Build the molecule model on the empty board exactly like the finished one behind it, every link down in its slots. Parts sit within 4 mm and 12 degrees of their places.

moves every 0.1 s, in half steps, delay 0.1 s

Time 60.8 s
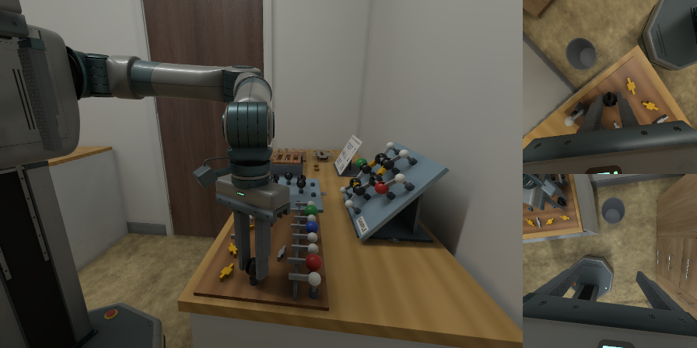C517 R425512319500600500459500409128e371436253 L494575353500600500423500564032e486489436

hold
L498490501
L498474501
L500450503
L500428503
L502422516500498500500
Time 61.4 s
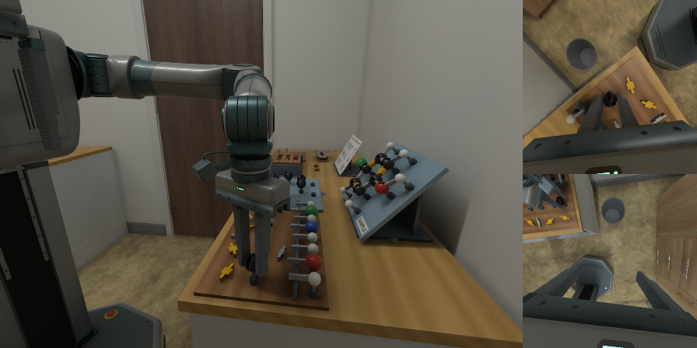C517 R425512319500600500459500409128e371436253 L494571353500600500423500563031e486487437

L507430537500496500500e506458535
L514450566500492500500e507468562
L520472597500488500500e506482588
L524488619501484502500e501492606
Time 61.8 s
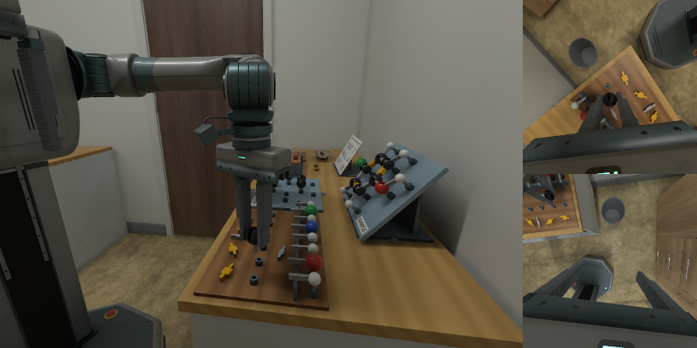C517 R424512319500600500459500409128e371437253 L496559358500600500421500562031e487480443

L527496630500482503500e497498617
L529498633501482502500e491498619
L529496633501482502500e485502618
L526496633501482502500e480502614
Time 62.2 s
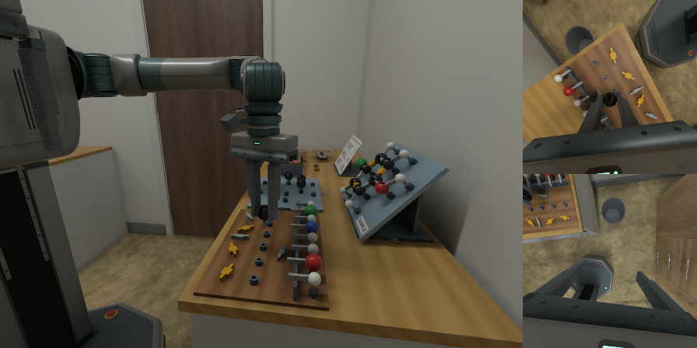C517 R425512319500600500459500409128e371437253 L501558379499600499416500554031e487479463

L526498633500482500500e475500608
L528498631500482500500
L528498631502482499500
L528498631503482500500
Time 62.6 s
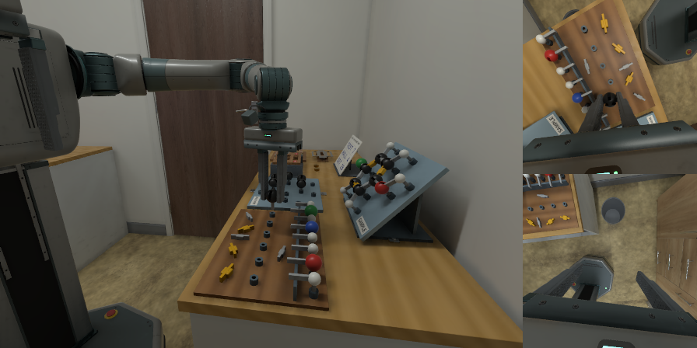C517 R425512319500600500459500409128e371436253 L506558402499600499410500544031e483478483

L528498631503484500500
Re501502502 L528500631500484500500e455500591
L528500631500482500500e453498587
L528508631500482500500e452502580
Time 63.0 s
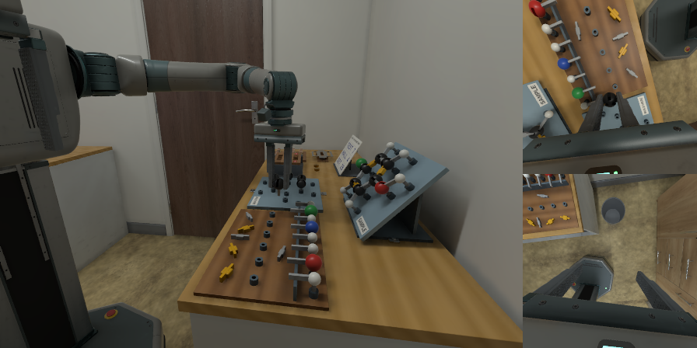C517 R425512319500600500459500409128e371436253 L511558425499600500406499535031e475479501

L526522633501482502500e454508572
L526538625502482499500
L523548615502482499500
L519548593502486499500
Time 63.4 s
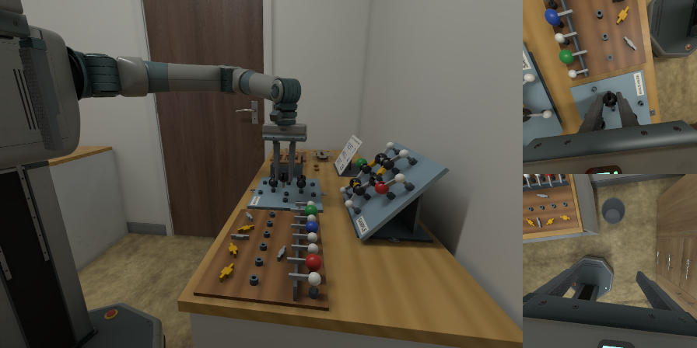C517 R425512319500600500459500409128e371436254 L516562447498600499403499525031e467480515

L513536568502490499500
L507522540502494499500
hold
L499502506500498500500
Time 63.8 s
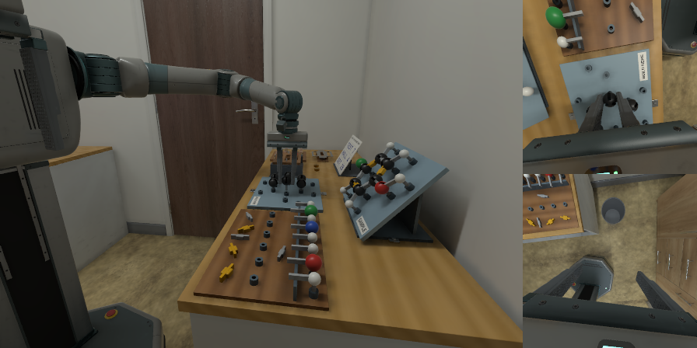C517 R425512319500600500459500409128e371436254 L520569461499600500402499518031e462483521

hold
hold
hold
hold
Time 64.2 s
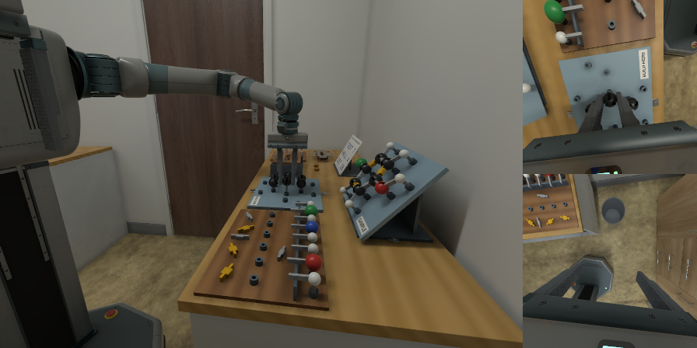C517 R425512319500600500459500409128e371436254 L520569462499600500401499517031e462483521

hold
L496496495
hold
hold
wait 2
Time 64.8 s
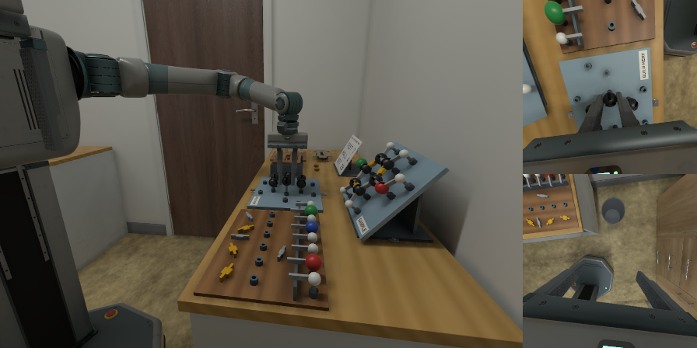C517 R425512319500600500459500409128e371436254 L520569461499600500401499517031e462483521

hold
L497500500499500498500
L497504500
L497508500
L499510498499500498500
L499510498
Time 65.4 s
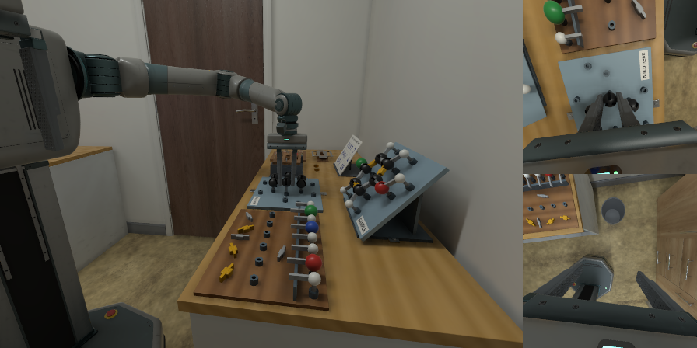C517 R425512319500600500459500409128e371436254 L520571461499600499401500517031e462483521

L497510500
L497512500
L497510500
hold
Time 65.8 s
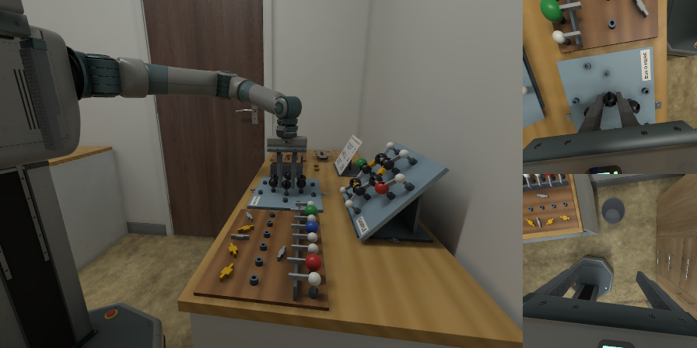C517 R425512319500600500459500409128e371436254 L520573461500600499401500517031e462484521

hold
hold
hold
L497496500500500500510
L499496498500500500508
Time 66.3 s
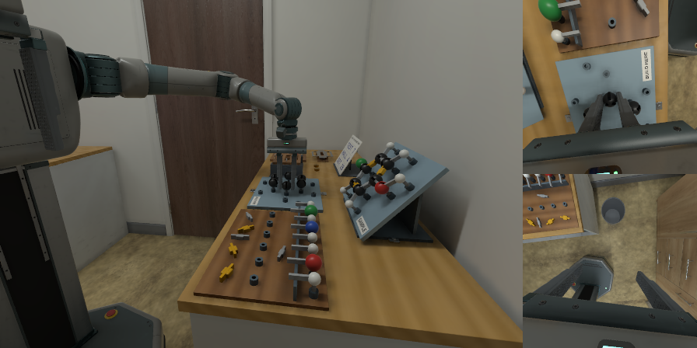C517 R425512319500600500459500409128e371436254 L520574461500600499401500517032e462484521

hold
hold
L497490500
L497474500
